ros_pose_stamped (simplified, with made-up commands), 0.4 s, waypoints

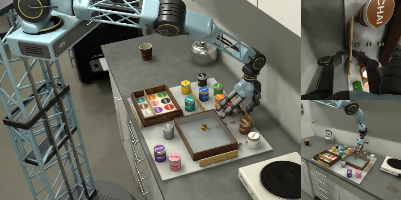R 766 403 46, -9 -6 -99, -79 -60 11, 0, tips 0 -13 175, 30 121 160, 0 8 178, -30 121 160. Base. Camera 1079 -1110 1204, -39 72 -57, 91 41 -10
pose: {position: {x: 0.7656, y: 0.4033, z: 0.0464}, orientation: {x: 0.893, y: -0.446, z: -0.025, w: 0.047}}
gripper: {position: 0.0000}
thumb: {thumb_x: 0.0000, thumb_y: -0.0129, thumb_z: 0.1751}
index: {index_x: 0.0303, index_y: 0.1207, index_z: 0.1604}
middle: {middle_x: 0.0000, middle_y: 0.0081, middle_z: 0.1777}
ring: {ring_x: -0.0303, ring_y: 0.1207, ring_z: 0.1604}
base: {forward: 0.0000, left: 0.0000, turn_left: 0.000}

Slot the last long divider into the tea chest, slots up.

pose: {position: {x: 0.7657, y: 0.4036, z: 0.0594}, orientation: {x: 0.893, y: -0.446, z: -0.025, w: 0.047}}
thumb: {thumb_x: 0.0000, thumb_y: 0.0095, thumb_z: 0.1625}
index: {index_x: 0.0303, index_y: 0.1088, index_z: 0.1697}
middle: {middle_x: 0.0000, middle_y: -0.0279, middle_z: 0.1557}
ring: {ring_x: -0.0303, ring_y: 0.1088, ring_z: 0.1697}
